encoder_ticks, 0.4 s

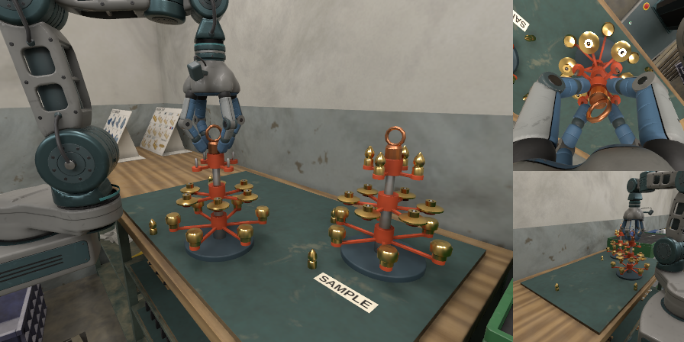R joints 55 -32 -16 111 0 85 -112, 383 -235 244, 0 0 -100, 2 100 0, 39, tips 0 -29 158, 29 0 157, 0 29 158, -29 0 158. Torso joints 580. Base. Camera 87 -739 339, 61 75 -26, 78 -63 -1
2678,1684,1864,3311,2047,3019,769,39,0,-29,158,29,0,157,0,29,158,-29,0,158,580,0,0,2048

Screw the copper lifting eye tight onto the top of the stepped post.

2685,1664,1867,3309,2070,3018,690,22,0,-20,158,22,0,157,0,20,158,-21,0,158,580,0,0,2048
